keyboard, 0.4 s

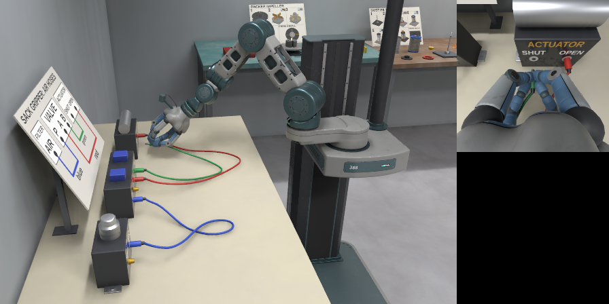R -279 684 1468, -77 63 -12, 33 55 77, 5, tips 0 -6 157, 11 0 158, 0 18 156, -18 0 156. Base. Camera 747, 0 45 89, 100 0 0

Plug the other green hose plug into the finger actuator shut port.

> a9 r1 s1 x5
